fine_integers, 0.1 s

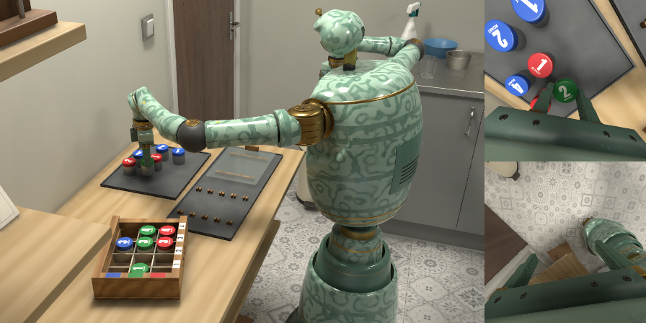R 341 -353 990, 0 0 -100, -100 8 0, 110. L 588 407 925, 0 0 -100, -81 59 0, 43. Base. Camera -695 1463 1820, 56 -68 -48, -77 -64 1
34102,-35304,99006,-21323,23053,-22,11000,58827,40656,92502,-14252,27982,16,4271,0,0,0

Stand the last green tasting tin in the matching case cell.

34090,-35313,99012,-21321,23047,-23,11000,58232,41236,96267,-14717,27699,-32,3276,-3,-1,0
